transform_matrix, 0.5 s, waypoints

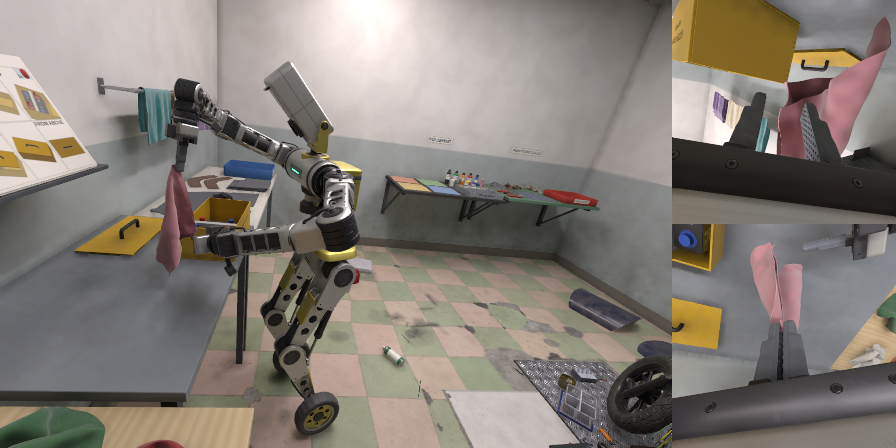R 484 55 1184, 15 11 -98, -21 98 8, 2. L 427 121 974, 23 -91 -36, 97 24 0, 37. Base. Camera 492 1041 1400, -45 -82 -35, -89 44 13
right matrix: -0.967 -0.207 0.151 0.484 -0.191 0.975 0.109 0.055 -0.170 0.077 -0.982 1.184; gripper: 0.002
left matrix: -0.086 0.970 0.227 0.427 0.345 0.243 -0.907 0.121 -0.935 0.001 -0.356 0.974; gripper: 0.037
base: 0.000 0.000 0.000

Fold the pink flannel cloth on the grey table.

right matrix: -0.967 -0.206 0.151 0.484 -0.191 0.975 0.109 0.055 -0.170 0.077 -0.982 1.184; gripper: 0.005
left matrix: -0.084 0.969 0.233 0.429 0.334 0.248 -0.909 0.114 -0.939 0.002 -0.345 0.972
